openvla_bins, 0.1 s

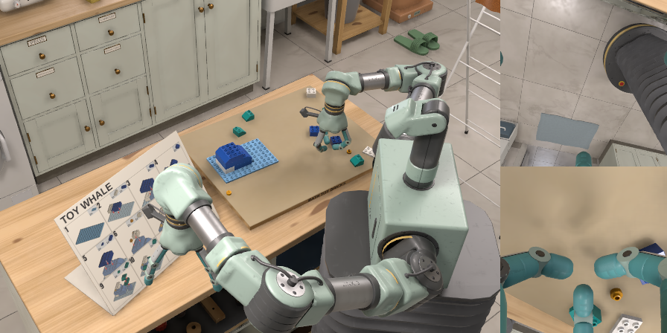R 248 -60 1985, -2 74 68, 75 -44 50, 21, tips 0 -19 133, 16 9 133, -16 9 133. L -134 210 1314, -1 73 68, 10 -68 73, 142, tips 0 82 147, 71 -41 147, -71 -41 147. Base. Camera 2253, 1 -73 -68

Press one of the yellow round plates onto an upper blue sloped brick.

140 128 131 129 128 126 38 128 128 128 128 128 128 128 128 128 128 128 128 128 128 128 255 128 128 128 128 128 128 128 128 128 128 128 128
